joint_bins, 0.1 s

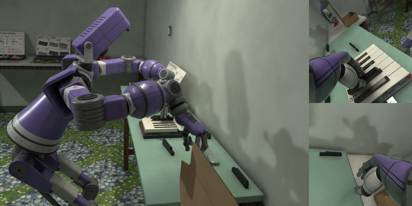R joints 150 81 -111 111 -120 85 -105, 499 -446 972, 0 -1 -100, 70 -71 0, 27, tips 15 26 125, 24 68 126, 6 68 125, -10 40 66. L joints 125 39 -96 93 114 -65 -47, 509 76 900, -1 13 -99, 9 99 13, 6, tips 16 -36 124, 23 -58 125, 7 -56 126, -10 -43 56. Torso joints 352. Base. Camera 191 -1229 1415, 19 93 -32, 98 -18 5

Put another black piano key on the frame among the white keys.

128 128 128 128 128 128 128 72 128 128 128 128 128 128 128 128 128 128 128 128 129 128 128 128 128 128 129 0 128 128 128 128 128 128 128 128 128 128 128 128 127 128 128 128
